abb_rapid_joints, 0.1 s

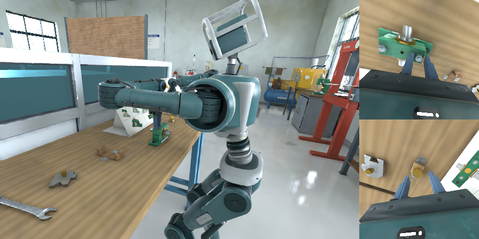R joints 111 57 -117 101 -81 78 -94, 463 -303 78, 1 0 -100, 72 69 0, 49. L joints 93 26 -89 117 94 -92 101, 351 49 99, -1 2 -100, -17 99 2, 27. Torso joints 350. Base. Camera -109 756 412, 41 -86 -31, -89 -44 6
T_ROB_R: MoveAbsJ [110.9,57.0,-117.3,101.0,-80.8,78.4,-93.5], vmax, fine, tool0;
T_ROB_R: g_MoveTo 49.0;
T_ROB_L: MoveAbsJ [92.8,25.6,-88.7,116.6,93.8,-92.2,100.6], vmax, fine, tool0;
T_ROB_L: g_MoveTo 27.0;
Set_torso [350.4];
Set_base [0.0,0.0,0.0];

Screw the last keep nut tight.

T_ROB_L: MoveAbsJ [92.7,25.9,-88.7,116.8,93.5,-91.8,125.6], vmax, fine, tool0;
